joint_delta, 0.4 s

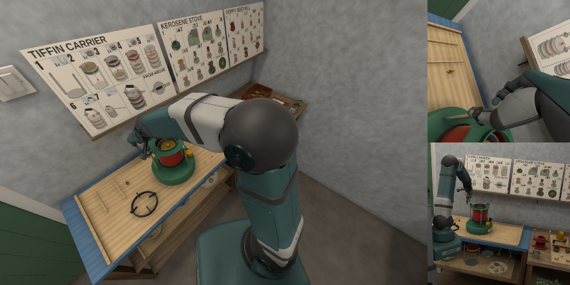R joints -43 15 108 18 -26, 475 382 265, 26 -13 -96, 45 89 0, 16, tips 46 25 122, 21 69 125, 6 44 74. Torso joints 624. Base. Camera 17 161 773, 65 -10 -75, -15 -99 0

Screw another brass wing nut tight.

R489548403635215499t500500500i500500500m500500499 B500500500
